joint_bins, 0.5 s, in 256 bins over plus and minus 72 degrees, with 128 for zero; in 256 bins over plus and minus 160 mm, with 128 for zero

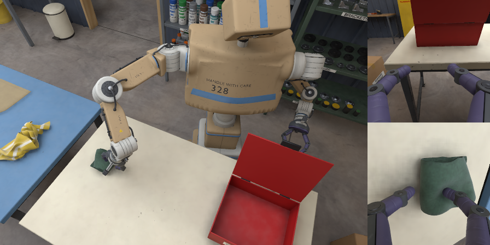R joints 100 44 -136 87 -75 -3 -116, 332 -527 29, -18 -42 -89, -34 -82 46, 43, tips 0 -30 146, 0 30 147. L joints -56 -4 41 122 -52 26 97, 200 310 74, 93 -33 -17, -33 -94 1, 58, tips 0 38 146, 0 -37 147. Torso joints 515. Base. Camera 802 -158 1025, -59 -5 -80, -9 100 1

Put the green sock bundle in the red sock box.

120 113 125 118 120 128 134 0 128 154 119 128 96 114 128 128 128 128 128 128 128 118 128 128 128 128 128 128 128 128 128 128
